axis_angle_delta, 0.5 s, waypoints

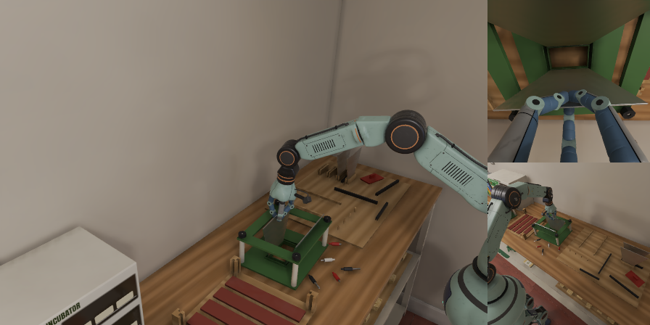R 642 139 974, 10 0 -99, 48 87 5, 0, tips 0 -7 146, 6 2 146, -9 5 147. Base. Camera 60 1140 1739, 53 -72 -44, -80 -60 2

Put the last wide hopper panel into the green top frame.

position: 0.7 0.1 -0.2; thumb: 0.0 0.9 -0.5; index: -1.3 -0.6 -0.8; middle: 1.4 -0.8 -0.9
base: 0.0 0.0 0.0
